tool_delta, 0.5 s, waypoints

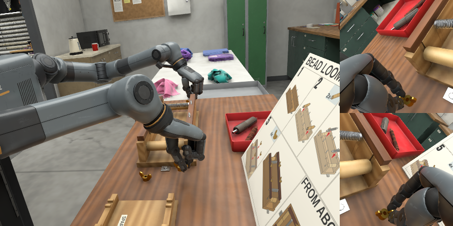R 5 325 535, -1 100 -1, 92 1 40, 0, tips 16 40 123, 24 52 125, 6 44 69, -13 40 61. L 63 323 1040, 0 100 0, -83 0 56, 0, tips 15 -41 123, 24 -53 125, 6 -44 67, -13 -40 60. Camera 370, -4 34 94, 99 10 0

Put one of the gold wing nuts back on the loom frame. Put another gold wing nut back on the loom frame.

R501501494500500500500t503513496i499486494m500500496r500501497 L502500494500500500500t504488496i499514494m500499496r500499498
